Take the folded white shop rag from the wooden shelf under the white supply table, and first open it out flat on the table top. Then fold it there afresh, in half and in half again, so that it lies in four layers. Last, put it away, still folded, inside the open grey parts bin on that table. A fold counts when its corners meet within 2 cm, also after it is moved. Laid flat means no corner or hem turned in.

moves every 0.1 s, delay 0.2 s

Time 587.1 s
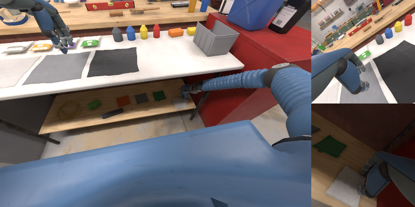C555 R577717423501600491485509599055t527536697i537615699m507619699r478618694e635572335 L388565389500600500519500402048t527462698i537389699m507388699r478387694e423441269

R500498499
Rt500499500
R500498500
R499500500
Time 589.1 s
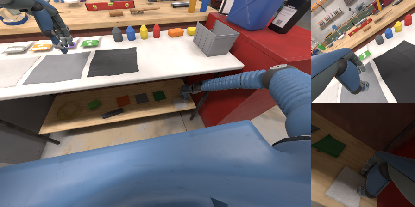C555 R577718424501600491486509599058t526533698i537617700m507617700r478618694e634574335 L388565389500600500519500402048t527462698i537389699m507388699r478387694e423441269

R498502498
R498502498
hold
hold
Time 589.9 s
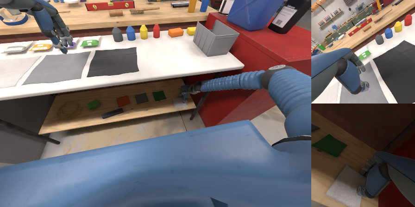C555 R576719424501600491486509599058t526533698i537617700m507617700r478618694e633575335 L388565389500600500519500402048t527462698i537389699m507388699r478387694e423441269

hold
hold
R500500497504499500500
R500500496508499501500
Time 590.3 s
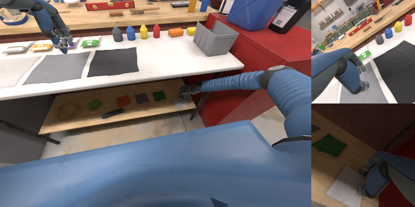C555 R576720424501600492486508599058t526533698i537616699m507617700r478618694e633575335 L388565389500600500519500402048t527462698i537389699m507388699r478387694e423441269

R500500496508500501500i500502501
Rt500501500m500499500r500497500
R500498498t500505499i500498499m500498499r500494500
R500499497t501509499i500495499m500497499
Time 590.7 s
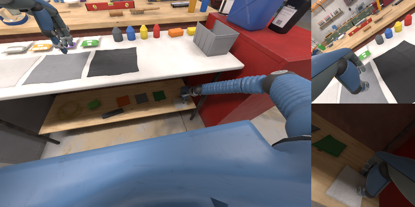C555 R576721423501600499486501599058t526533698i537618700m507617700r478617694e636578331 L388565389500600500519500402048t527462698i537389699m507388699r478387694e423441269

R500499496t500503500m500496500r500498500
R500498496t501503500m500499500r500498500
R500498496t501512498i500493499m500496499r500497500
R500499496t502521495i500488498m500494498
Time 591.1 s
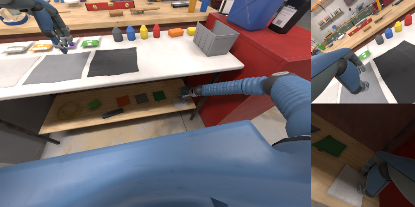C555 R576721423500600499486501599049t526538698i537613699m507613699r478612694e637579330 L388565389500600500519500402048t527462698i537389699m507388699r478387694e423441269

R500498496t502521495i500488498m500493499r500497500
R501498496t501515496i500491498m500493499r500497500
R501498496t500508498i500494499m500494499r500496500
R501498496t500505499i500495499m500495499r500495500
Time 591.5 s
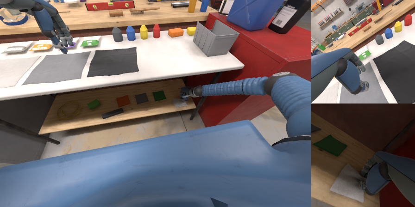C555 R576721422500600499486501599020t528559693i537601697m507607698r478608694e638579330 L388565389500600500519500402048t527462698i537389699m507388699r478387694e423441269

R500498496t500504500i500496500m500496500r500495500
R500498496i500496500m500496500r500496500
R500498496t500503500i500496500r500496500
R500498496t500504499i500495499m500496500r500496500
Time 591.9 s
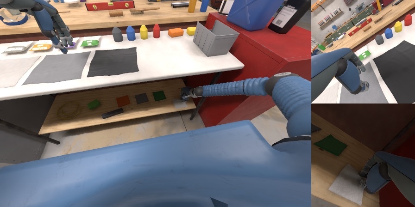C555 R577721420500600499486501599007t529565692i537596697m507601697r478603694e639579329 L388565389500600500519500402048t527462698i537389699m507388699r478387694e423441269

R500498496499500500500t500505499r500496500
R500498496t500505499i500495499m500496500r500497500
R500498496t500505499i500494499r500498500
R500498495t500505499m500497500r500498500
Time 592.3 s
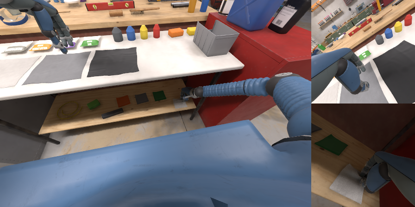C555 R577721419500600499486501599002t529568692i537594697m507597697r478598694e639579329 L388565389500600500519500402048t527462698i537389699m507388699r478387694e423441269

R500498495t500506498i499493498m500497499r500497500
R500498495t500507499i499492498m500497500
R500498496r500498500
R500498496t501507498i500491498m500498500r500498500
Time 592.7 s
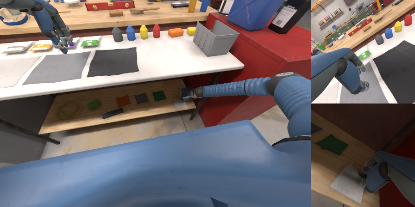C555 R577721418500600499486501599000t528568692i537594698m507593697r478595694e640579328 L388565389500600500519500402048t527462698i537389699m507388699r478387694e423441269

R501498496t501509497i500490497m500497499r500497500
R501498496i500489497m500496499
Rr500498500
Rt502510497
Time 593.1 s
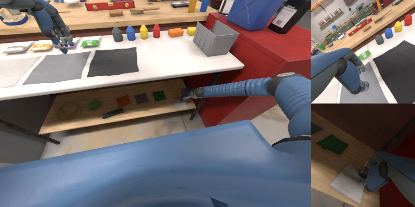C555 R577721417500600499486501599000t527569693i537593698m507592697r478592694e640579328 L388565389500600500519500402048t527462698i537389699m507388699r478387694e423441269

Ri499489496m500497499r500499500
Rt502511496r500499500
hold
Rt502511496r500499500
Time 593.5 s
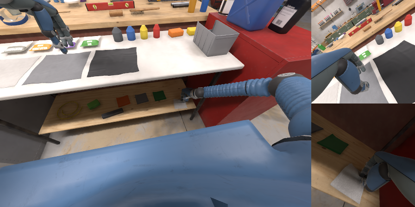C555 R577721417500600499486501599000t527568694i537593699m507590697r478590694e641579328 L388565389500600500519500402048t527462698i537389699m507388699r478387694e423441269

hold
hold
R499495499i500488496
R499492499e499499501
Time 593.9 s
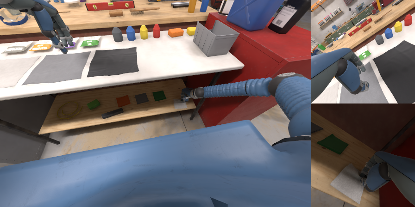C555 R577720417500600499486502599000t527569694i537593699m507590697r478589694e641579328 L388565389500600500519500402048t527462698i537389699m507388699r478387694e423441269

R500486499e502495501
R500482498m500497499e504492500
R501476495e508488498
R500472490499499500500e511486496
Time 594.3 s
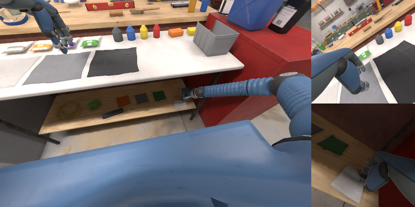C555 R577718416500600499486501599000t527569694i538592699m507590697r478589694e642578327 L388565389500600500519500402048t527462698i537389699m507388699r478387694e423441269

R502469487t502512496
R502469486
R502474486499500500500r500499500
R502479489m501497499
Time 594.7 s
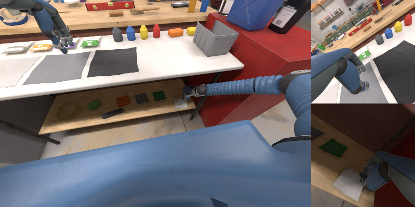C555 R578709414501600499485501599000t527569694i538592699m507590697r478589694e646573325 L388565389500600500519500402048t527462698i537389699m507388699r478387694e423441269

R501487493
hold
hold
hold
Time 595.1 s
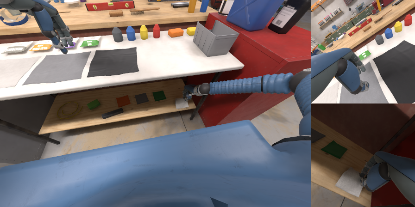C555 R578703411501600499486501599000t527569694i538592699m507590698r478588694e651569323 L387565389500600500519500402048t527462698i537389699m507388699r478387694e423441269

hold
R500492496
R500484493
R501474489
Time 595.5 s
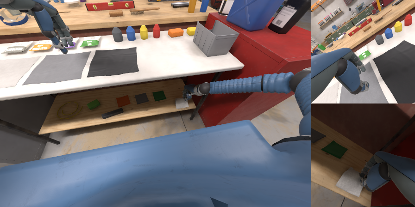C555 R578703410501600498486502599000t527569694i538593699m507590698r478588694e651568323 L387565389500600500519500402048t527462698i537389699m507388699r478387694e423441269

R502467485
R501464482e516485487
R502462480
R501463476499499500500
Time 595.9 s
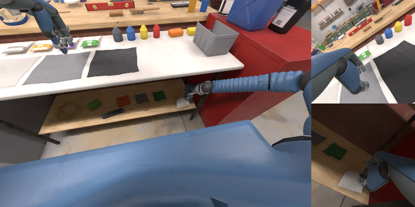C555 R579695407501600499486501599000t527569694i538593699m507590698r478588694e654564320 L387565389500600500519500402048t527462698i537389699m507388699r478387694e423441269

R501465473500497500500
R501470470500496500500
R501476472500496500500
R501484480
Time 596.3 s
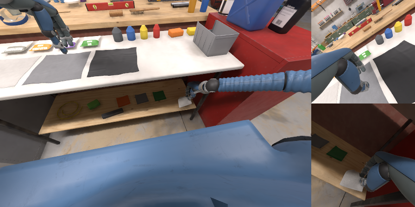C555 R579683399501600500484500599000t527569694i538593699m507590698r478588694e661559314 L387565389500600500519500402048t527462698i537389699m507388699r478387694e423441269

hold
hold
Ri499487496
hold
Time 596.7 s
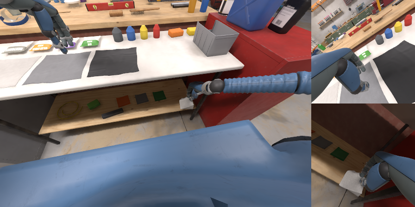C555 R580679394501600500482500598000t527569694i538593699m507590698r478588694e666555308 L387565389500600500519500402048t527462698i537389699m507388699r478387694e423441269

R499498499m500496499
Rt502513496r500499500
hold
hold
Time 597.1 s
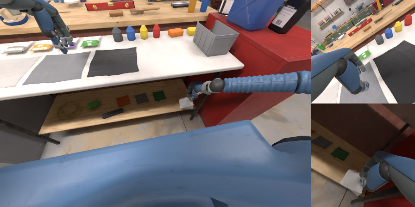C555 R580679393501600500481501598000t527568694i538592699m507589698r478588694e666555308 L387565389500600500519500402048t527462698i537389699m507388699r478387694e423441269

Rt502514495i499486495m500495498r500499500
hold
hold
hold
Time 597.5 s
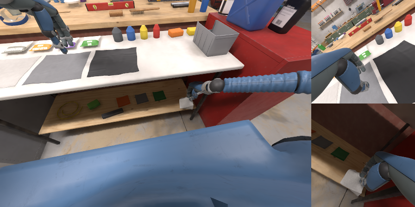C555 R580679393501600499481501598000t527569695i538592699m507589698r478587694e665555308 L387565389500600500519500402048t527462698i537389699m507388699r478387694e423441269

hold
R501495491
R503492483
R505488470
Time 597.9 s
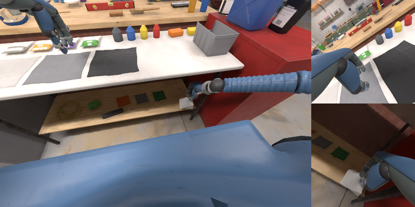C555 R580679393501600499481501598000t527569695i537592699m507589698r478587694e665555308 L387565389500600500519500402048t527462698i537389699m507388699r478387694e423441269

R508486461
R509487452e520496466
R510490447e519496465
R510493444
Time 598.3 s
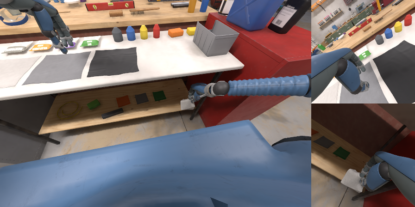C555 R581675384501600500482500598000t527569695i537592699m507589698r478587694e669553303 L387565389500600500519500402048t527462698i537389699m507388699r478387694e423441269

R510494445
R508495452
R507496462
R504498476
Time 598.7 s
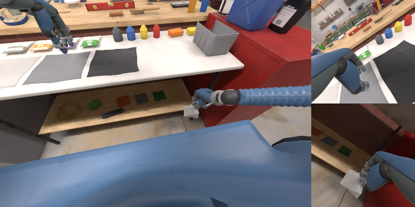C555 R584673369500600501482499598000t527569695i537592699m507589698r478587694e676551290 L387564389500600500519500402048t527462698i537389699m507388699r478387694e423441270

hold
hold
hold
hold
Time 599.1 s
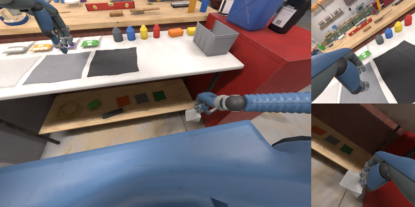C555 R586672359500600500482500598000t527569695i537592699m507589698r478587694e678550284 L387564389500600500519500402048t527462698i537389699m507388699r478387694e423441270

hold
hold
hold
hold
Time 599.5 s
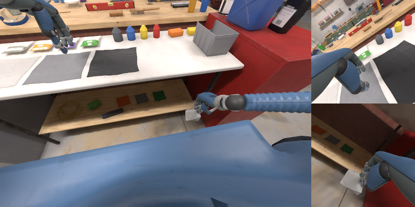C555 R586672358501600499481501598000t527569695i537592699m507589698r478587694e678550284 L387564389500600500519500402048t527462698i537389699m507388699r478387694e423441270

hold
hold
Re499498505
hold
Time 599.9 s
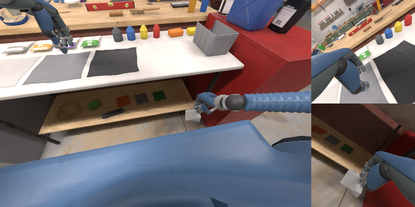C555 R586672359501600499481501598000t527569695i537592699m507589698r478587694e678550284 L387564389500600500519500402048t527462698i537389699m507388699r478387694e423441270

Re498495508
hold
Re498493509
hold
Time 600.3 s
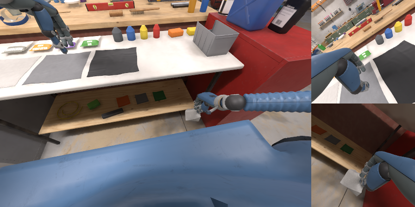C555 R586672359500600499481501598000t527569695i537592699m507589698r478587694e678549284 L387564389500600500519500402048t527462698i537389699m507388699r478387694e423441270

Re498493509
R500498499500500500500e498492509
Re496492511
Re497490511
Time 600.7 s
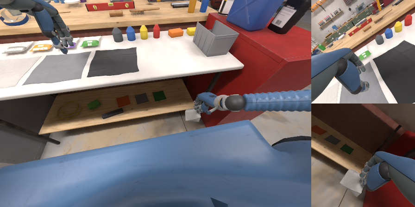C555 R586673358500600499481501598000t527569695i537592699m507589698r478587694e678547286 L387565389500600500519500402048t527462698i537389699m507388699r478387694e423441270

Re495490514
Re495489514
Re494488516
Re493486517 Le500502506
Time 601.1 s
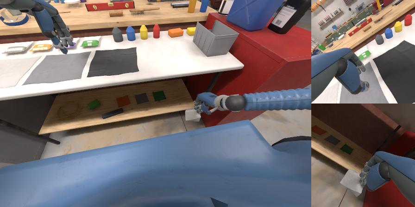C555 R586672359500600500481500598000t527569695i537592699m507589698r478587694e677545288 L387565389500600500519500402048t527462698i537389699m507388699r478387694e423441270

Re491484518
Re491483519
Re489481522
Re487480524
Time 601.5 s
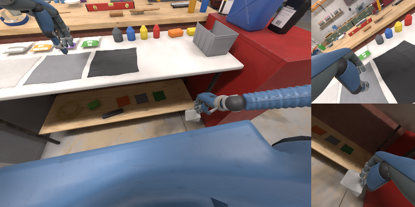C555 R586673358500600500481500598000t527569695i537592699m507589698r478587694e676541292 L387565389500600500519500402048t527462698i537389699m507388699r478387694e422441270

Re485476527
Re483474529
Re481474530
Re479473531
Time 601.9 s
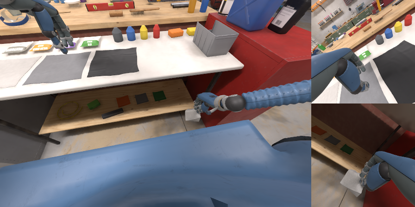C555 R586673358500600500481500598000t527569695i537592699m507589698r478587694e673535297 L387565389500600500519500402048t527462698i537389699m507388699r478387694e423441270

Re477473532
Re474474533
Re473476532
Re471477532
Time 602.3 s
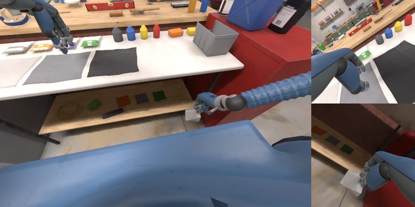C555 R586673358500600500481500598000t527569695i537592699m507589698r478587694e668527305 L387565389500600500519500402048t527462698i537389699m507388699r478387694e423441270

Re470476532
Re468477532
Re467478531
Re465479531
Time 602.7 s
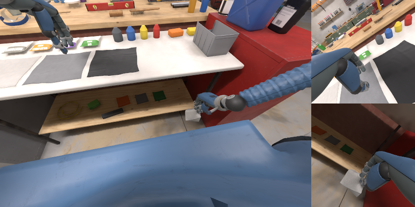C555 R586673358500600500481500598000t527569695i537592699m507589698r478587694e660519314 L387565389500600500519500402048t527462698i537389699m507388699r478387694e423441270

Re467482528
hold
hold
hold
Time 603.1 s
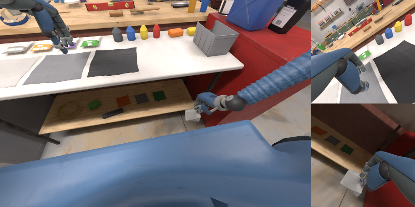C555 R586673358500600500481500598000t527569695i537592699m507589698r478587694e651513322 L387565389500600500519500402048t527462698i537389699m507388699r478387694e423441269

hold
hold
hold
hold
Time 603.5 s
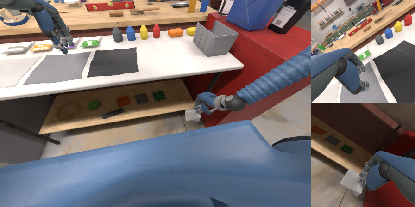C555 R586673358500600500481500598000t527569695i537592699m507589698r478587694e648511325 L387565389500600500519500402048t527462698i537389699m507388699r478387694e423441269

hold
hold
R500496499 L499496499
R500492499e497494503 L499492499e501497506
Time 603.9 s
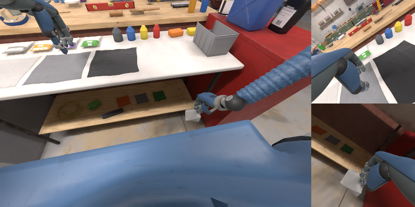C555 R586673358500600500481501598000t527569695i537592699m507589698r478587694e648511325 L387565389500600500519500402048t527462698i537389699m507388699r478387694e423441270

R500486500e497488503 L499487499e501491506
R499480500e497483504 L499481498e500485506
R499476500e497478503 L499477498e500480506
R500472499e497474503 L500472498e501477506
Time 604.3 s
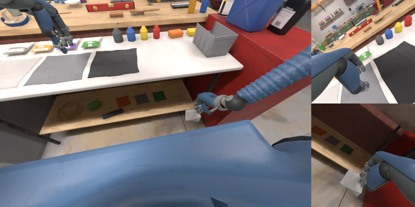C555 R586672358500600500481500598000t527569695i537592699m507589698r478587694e648511324 L387564389500600500519500402048t527462698i537389699m507388699r478387694e423442269

R500467499e497470502 L500467499e502475505
R500464499e497467501 L500465499e503474504
R499466499e497469501 L499467499e502475505
R500470499e497472503 L499470499e501476506
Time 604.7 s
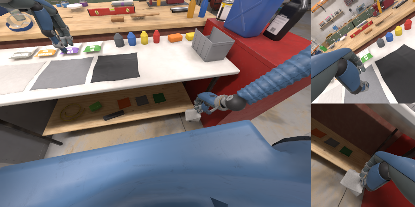C555 R586672358500600500481500598000t527569695i537592699m507589698r478587694e648511324 L388564389500600500519500402048t527462698i537389699m507388699r478387694e423442269

R500472499e497474503 L499472499e500476507
R500472499e497474503 L499472499e500476507
R500470499e497473503 L499471499e501476506
R500471499e497474503 L499472498e500476506
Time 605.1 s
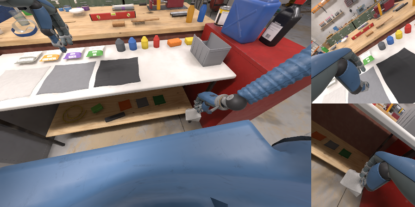C555 R586671358500600500481500598000t527569695i537592699m507589698r478587694e648510324 L388563389500600500519500402048t527462698i537389699m507388699r478387694e423442269

R500471499e497473503 L499471498e501476506
R499472499e497475503 L499472498e500476507
R499471499e497473503 L499471499e501476507
R499471499e498474503 L499472499e500476507
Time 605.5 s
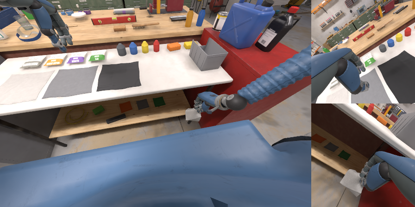C555 R586671358500600500481500598000t527569695i537592699m507589698r478587694e648510324 L388563389500600500519500402048t527462698i537389699m507388699r478387694e423442269

R500470499e498473502 L499471499e500476507
R500471499e498474503 L499472499e500476507
R500470499e497473503 L499471498e501476506
R500472499e497474503 L499472498e500476507
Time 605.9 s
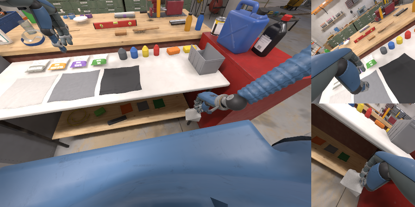C555 R586671358500600500481500598000t527569695i537592699m507589698r478587694e648510324 L387563389500600500519500402048t527462698i537389699m507388699r478387694e424442268

R500471499e497473503 L499471498e500476507
R500471499e497473503 L499471499e500476507
R499472500e497474503 L499472499e500476507
R499472499e497475503 L499473499e500477507
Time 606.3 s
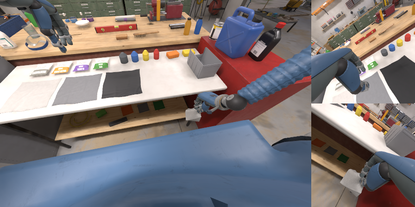C555 R586671358500600500481500598000t527569695i537592699m507589698r478587694e648510324 L387563389500600500519500402048t527462698i537389699m507388699r478387694e423442268

R499472499e497475503 L499474498e500477507
R500471499e498474503 L499472498e501477507
R500471499e498474503 L499471498e501476507
R500471499e497473503 L499470499e501476507
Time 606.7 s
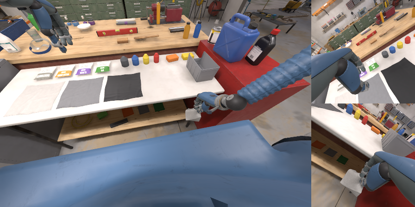C555 R586671358500600500481501598000t527569695i537592699m507589698r478587694e648510324 L387563389500600500519500402048t527462698i537389699m507388699r478387694e423442268

R500471499e497474503 L499472499e500476507
R499471499e497473503 L499472499e500476507
R499472499e497475504 L499473498e500476508
R499475499e497478505 L499476498e498476509
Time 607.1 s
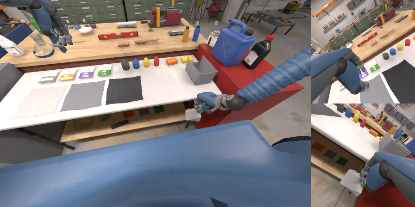C555 R586671358500600500481500598000t527569695i537592699m507589698r478587694e648510324 L387563389500600500519500402048t527462698i537389699m507388699r478387694e423442268

R500480499e498483505 L499480498e498480509
R500485499e498488504 L499486499e498487509
Re498493503
L500496498
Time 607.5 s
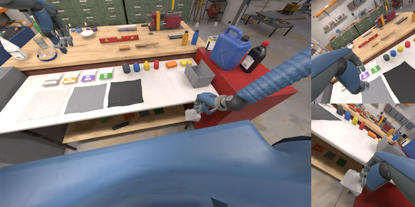C555 R586672358500600499481501598000t527569695i537592699m507589698r478587694e648511324 L387564389500600500519500402048t527462698i537389699m507388699r478387694e423441269

hold
R499497499
hold
hold
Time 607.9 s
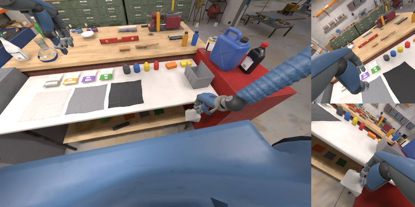C555 R586673358500600499481501598000t527569695i537592699m507589698r478587694e648511324 L388565388500600500519500402048t527462698i537389699m507388699r478387694e423441269

hold
hold
R499486500 L500503498500501500500
R499473502 L502510497500503500500
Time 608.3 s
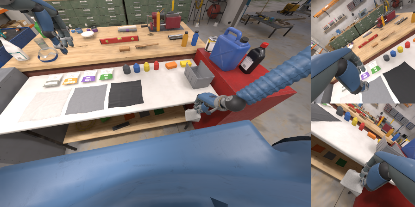C555 R586673358500600499481501598000t527569695i537592699m507589698r478587694e648511324 L388565388500600500519500402048t527462698i537389699m507388699r478387694e423441269

R498454504e478448495 L505519496500505500500
R498441506e469432491 L507526495501506500500
R497432507e466423483 L507530495501507500500
R498429508e467423474 L508531495501507499500
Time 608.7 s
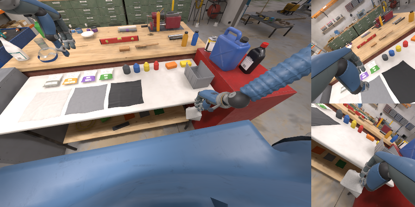C555 R586664359499600500481500598000t527569695i537592699m507589698r478587694e646504322 L389569388500600500515500401048t527462698i537389699m507388699r478387694e420441269

R498428508 L509531495500507499500
R496429509 L510531495500508499500
R492430513500501499500 L510531495500508500500
R485433517500502499500 L509531495501508500500
